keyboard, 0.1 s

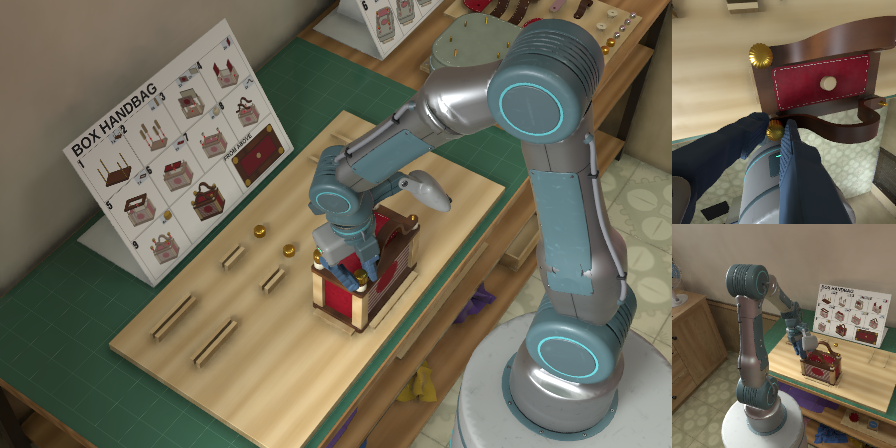R 47 1238 947, 17 98 11, 85 -20 49, 20. Camera 1404, 0 76 65, 100 0 0

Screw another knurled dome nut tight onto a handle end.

> s2 e12 x20
